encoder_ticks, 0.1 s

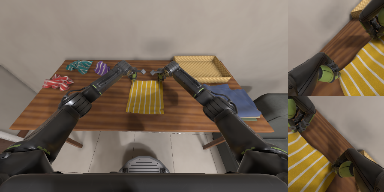R joints 57 17 -55 61 34 -57 27, 675 -118 809, 6 0 -100, 98 19 6, 0, tips 14 43 124, 21 49 125, 3 50 127, -13 46 122, -28 49 109. L joints 61 12 -60 58 33 -56 32, 679 70 814, 7 -1 -100, -98 19 -7, 0, tips 15 -37 125, 20 -52 126, 3 -50 126, -13 -47 122, -28 -49 109. Torso joints 391. Base. Head 0 52. Camera 100 0 1353, 61 0 -79, 0 -100 0
2702,2245,1423,2745,2433,1403,2354,0,14,43,124,21,49,125,3,50,127,-13,46,122,-28,49,109,2740,2188,1362,2702,2428,1415,2409,0,15,-37,125,20,-52,126,3,-50,126,-13,-47,122,-28,-49,109,391,0,0,2048,2048,2639

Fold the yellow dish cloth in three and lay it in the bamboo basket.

2711,2204,1422,2640,2437,1460,2322,0,17,60,117,20,39,121,4,44,123,-13,46,122,-28,50,109,2749,2141,1364,2584,2436,1478,2371,0,17,-58,117,20,-40,121,4,-44,123,-13,-47,122,-28,-49,109,391,0,0,2048,2049,2638
